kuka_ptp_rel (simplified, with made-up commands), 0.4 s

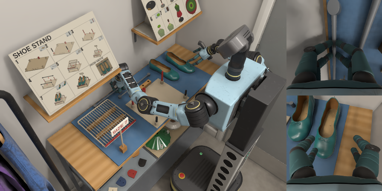R joints -22 38 20 134 -133 69 -90, 452 -320 91, 68 18 -71, 26 -97 0, 93, tips 19 -55 131, 19 54 131, -19 54 131, -19 -54 131. L joints 61 12 -43 47 36 -79 21, 677 185 30, 29 0 -96, -96 0 -29, 3, tips 19 9 130, 19 -10 130, -19 -10 130, -19 10 130. Torso joints 679. Base. Camera -241 875 1253, 46 -47 -75, -73 -68 -2

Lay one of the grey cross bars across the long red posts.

R: PTP_REL {A1 -0.16, A2 -0.06, A3 0.14, A4 0.10, A5 0.04, A6 -0.03, A7 -0.06}
R: GRIP(93.2)
L: PTP_REL {A1 2.06, A2 1.18, A3 0.52, A4 5.81, A5 -0.02, A6 -7.44, A7 2.36}
L: GRIP(0.0)
L: SET_middle({middle_x 0.0, middle_y -0.5, middle_z 1.0})
